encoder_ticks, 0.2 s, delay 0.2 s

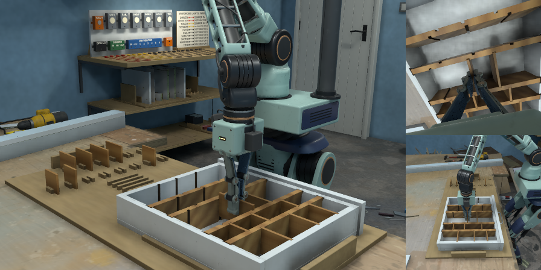R joints -2 49 39 100 -41 46 -29, 471 259 859, 0 0 -100, -100 0 0, 5. Torso joints 369. Base. Camera 1201 867 1268, -69 -67 -26, -70 72 1
2026,2605,2494,3183,1579,2577,1722,5,369,0,0,2048

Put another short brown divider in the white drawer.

2018,2617,2483,3183,1569,2562,1729,0,369,0,0,2048
